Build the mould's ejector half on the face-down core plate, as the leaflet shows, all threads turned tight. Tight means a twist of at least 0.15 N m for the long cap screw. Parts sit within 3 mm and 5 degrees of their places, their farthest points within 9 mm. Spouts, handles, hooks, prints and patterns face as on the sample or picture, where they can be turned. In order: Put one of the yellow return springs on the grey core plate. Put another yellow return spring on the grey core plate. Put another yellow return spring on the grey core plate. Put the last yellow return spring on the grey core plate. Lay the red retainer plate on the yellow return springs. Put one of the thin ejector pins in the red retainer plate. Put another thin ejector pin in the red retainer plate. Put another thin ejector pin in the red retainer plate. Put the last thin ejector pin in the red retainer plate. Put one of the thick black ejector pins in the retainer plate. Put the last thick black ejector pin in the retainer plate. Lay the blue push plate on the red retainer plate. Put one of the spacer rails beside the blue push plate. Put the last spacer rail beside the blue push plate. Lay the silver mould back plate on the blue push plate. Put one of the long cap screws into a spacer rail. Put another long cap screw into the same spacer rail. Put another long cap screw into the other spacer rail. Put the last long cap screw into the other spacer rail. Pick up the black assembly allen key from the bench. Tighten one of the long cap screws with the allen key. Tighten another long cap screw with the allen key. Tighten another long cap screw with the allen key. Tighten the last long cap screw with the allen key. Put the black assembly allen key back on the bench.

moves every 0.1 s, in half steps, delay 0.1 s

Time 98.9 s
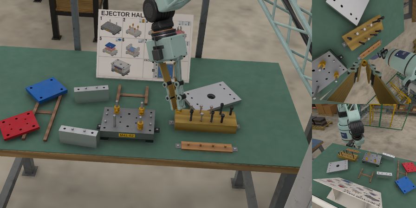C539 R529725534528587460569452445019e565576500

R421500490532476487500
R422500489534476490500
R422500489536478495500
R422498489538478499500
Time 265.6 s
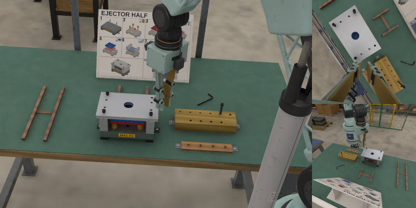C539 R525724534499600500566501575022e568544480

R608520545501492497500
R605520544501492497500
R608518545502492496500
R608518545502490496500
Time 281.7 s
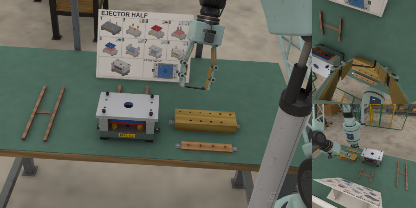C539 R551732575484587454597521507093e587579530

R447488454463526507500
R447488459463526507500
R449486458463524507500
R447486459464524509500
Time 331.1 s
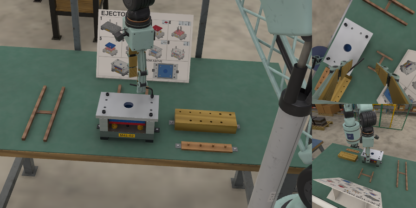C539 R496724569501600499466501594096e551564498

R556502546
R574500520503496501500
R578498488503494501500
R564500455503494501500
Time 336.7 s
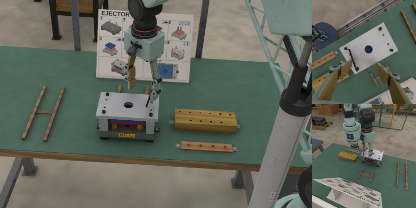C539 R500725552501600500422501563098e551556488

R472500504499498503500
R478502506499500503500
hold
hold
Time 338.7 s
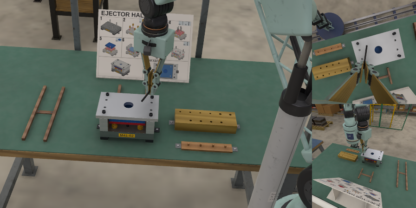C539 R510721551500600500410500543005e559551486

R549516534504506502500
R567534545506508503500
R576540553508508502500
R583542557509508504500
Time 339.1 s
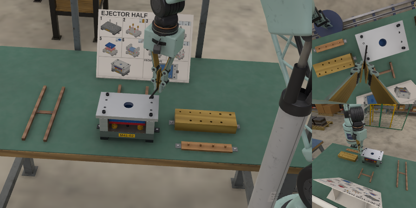C539 R521725559497600503412496547005e566552492

R583542557509508504500
R583542557510510501500
R583542557510510501500
R583542557510508501500
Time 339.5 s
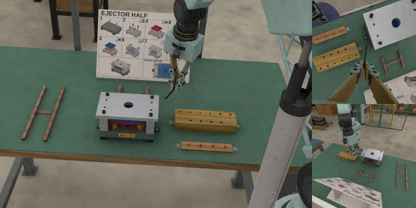C539 R538733571495600508415491552005e575555501

R584540556510508501500
R584542556510508501500
R584544556510510501500
R582542555510510501500
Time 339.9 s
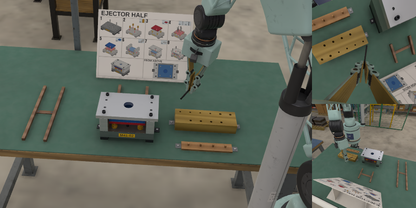C539 R555742582493599514418486556005e584560511

R578540552510508501500
R569536548510508501500
R557530539510506501500
R537530525507504501500
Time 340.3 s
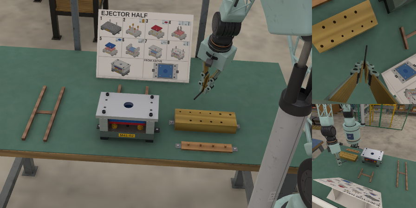C539 R570750592491598519422481560005e592566519

R521530513504504500500
R507524505
R501518502
R500512500502500499500
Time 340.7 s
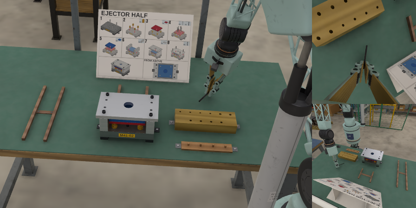C539 R574755595491597522424479561005e593569522

R497512499
R495510496
R492512493
hold
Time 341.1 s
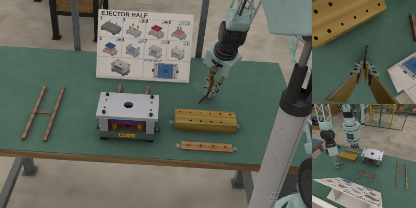C539 R574756595492597524424479561005e592569523

hold
R498512497
hold
R498512497497500502540
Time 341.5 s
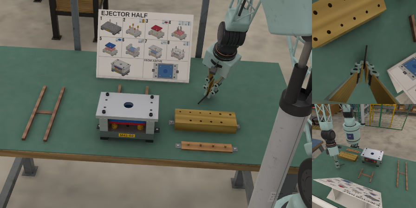C539 R573756595492597524423479561005e592569523

R498508497497500502540
R498504497496500500540
R498496501497500499540
R500490500498500501540
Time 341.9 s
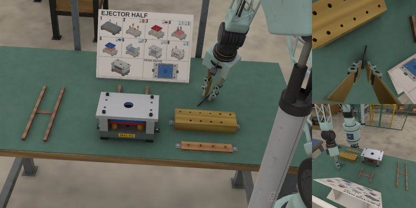C539 R573757594492597523423479561033e592570523

hold
R501496502500500500500
hold
R498496501
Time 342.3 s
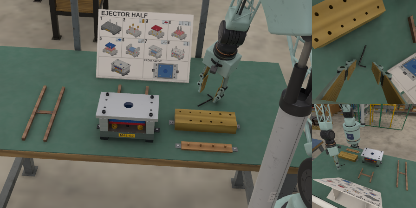C539 R573756594492597523424479561066e592569522

R500488500
R499472498
R500444496
R500422488
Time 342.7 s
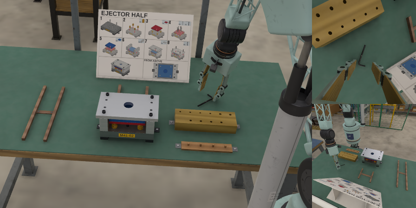C539 R573752594492597523424479561066e593565519

R500408479
R499410470
R499422473
R499438478
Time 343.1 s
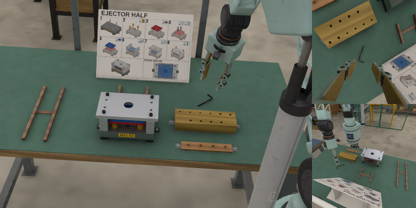C539 R573734590492597523424479561066e595553505

R500460484
R500476491
R500490496
hold
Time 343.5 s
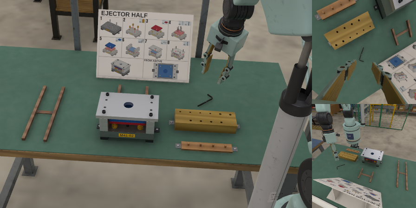C539 R573726587492597523424479561066e596549500

hold
hold
hold
hold
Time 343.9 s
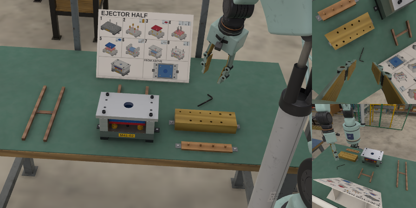C539 R573726587492597523424479561066e596549500

hold
hold
hold
hold
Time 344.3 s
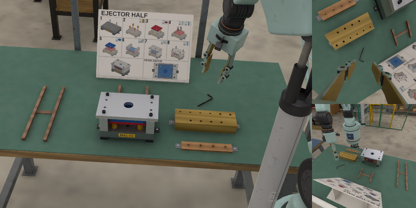C539 R573726587492597523424479561066e596549500

hold
hold
hold
hold
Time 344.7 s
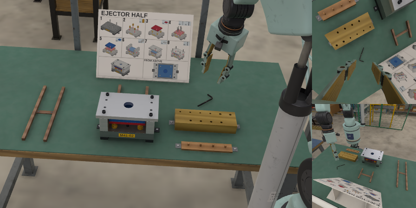C539 R573726587492597523424479561066e596549500

done
